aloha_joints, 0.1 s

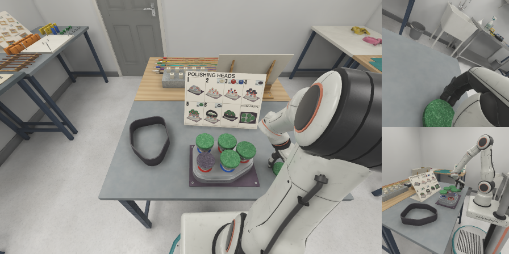R joints 24 9 133 -65 62 113, 359 -281 21, -1 0 -100, -48 -88 0, 78, tips 22 14 177, 34 114 178, 9 113 178, -14 57 94, -30 55 85. Torso joints 528. Base. Camera 19 154 713, 66 -2 -75, -3 -100 0
[0.420, 0.158, 2.321, -1.140, 1.089, 1.969, 0.57, 0.022, 0.014, 0.177, 0.034, 0.114, 0.178, 0.009, 0.113, 0.178, -0.014, 0.057, 0.094, -0.030, 0.055, 0.085, 0.528, 0.000, 0.000, 0.000]

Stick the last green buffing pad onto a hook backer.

[0.420, 0.138, 2.322, -1.129, 1.101, 1.945, 0.45, 0.022, 0.026, 0.176, 0.033, 0.108, 0.178, 0.009, 0.109, 0.177, -0.014, 0.057, 0.092, -0.030, 0.056, 0.083, 0.528, 0.000, 0.000, 0.000]
